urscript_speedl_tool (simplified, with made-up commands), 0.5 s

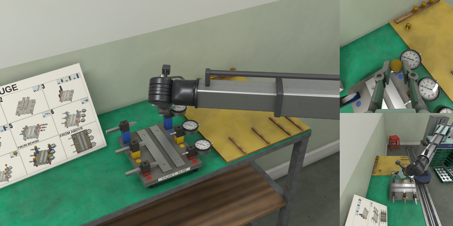R -30 776 1079, 5 71 70, 100 0 -7, 25. Base. Camera 926, -2 60 80, 100 3 0

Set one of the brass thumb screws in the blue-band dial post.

speedl(in_tool([-0.003, 0.000, 0.005, 0.00, 0.01, 0.00]), a=5)
rq_move(150)
set_base([0.000, 0.000, 0.000])
